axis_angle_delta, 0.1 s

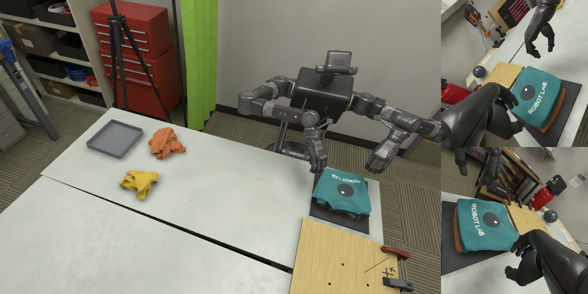R 554 37 138, 6 1 -100, 75 66 5, 30, tips 15 24 124, 21 69 125, 4 69 125, -12 70 122, -28 72 109. L 496 262 175, 6 0 -100, -88 47 -5, 30, tips 15 -24 124, 21 -69 125, 4 -69 125, -13 -70 121, -28 -72 109. Base. Camera 1385 -140 1026, -65 -21 -73, -34 94 2

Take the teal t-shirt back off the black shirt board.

right position: -2.7 2.9 -0.5; rotation: 0.13 -0.67 -0.73 5.5; gripper: 3.0; thumb: 0.0 0.0 0.0; index: 0.0 0.0 0.0; middle: 0.0 -0.1 0.0; ring: 0.0 0.0 0.0; little: 0.0 0.0 0.0
left position: -0.9 -0.2 -1.8; rotation: -0.05 -0.97 0.23 3.8; gripper: 3.0; thumb: 0.0 0.0 0.0; index: 0.0 0.0 0.0; middle: 0.0 0.0 0.0; ring: 0.0 0.0 0.0; little: 0.0 0.0 0.0
base: 0.0 0.0 0.0
